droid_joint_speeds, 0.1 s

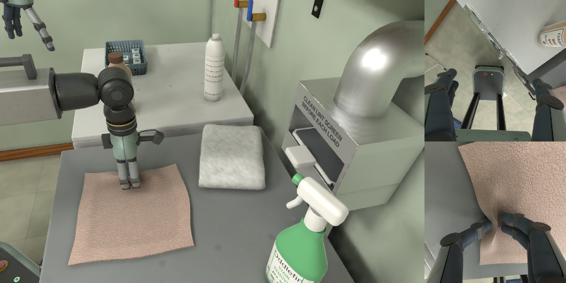R joints 40 88 90 -1 -88 98, 444 -494 16, -2 -2 -100, -74 -67 3, 14, tips 0 -14 142, 12 17 144, -12 17 144. L joints -27 109 166 0 -109 117, 554 -71 218, 0 0 -100, 0 -100 0, 126, tips 0 75 145, 12 -74 147, -12 -74 147. Torso joints 616. Camera 103 -891 563, 67 36 -65, 51 -86 5

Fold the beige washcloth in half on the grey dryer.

[0.03, 0.01, -0.003, 0.00, -0.01, -0.03, 0.95, 0.000, 0.000, 0.000, 0.000, 0.000, 0.000, 0.000, 0.000, 0.000, 0.00, 0.00, 0.000, 0.00, 0.00, 0.00, 0.00, 0.000, 0.000, 0.000, 0.000, 0.000, 0.000, 0.000, 0.000, 0.000, 0.000]
